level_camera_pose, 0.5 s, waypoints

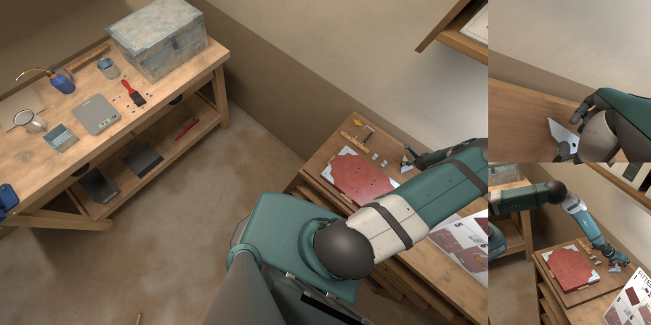R 778 866 338, -3 99 17, 95 -2 30, 19, tips 17 23 107, 17 70 107, 7 44 74. Camera 907, 0 93 36, 100 0 0
R695716335497599517595498530019t500500500i500500500m500500500

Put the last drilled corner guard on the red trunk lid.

R696713323527595514585469543020t500500501i500500501
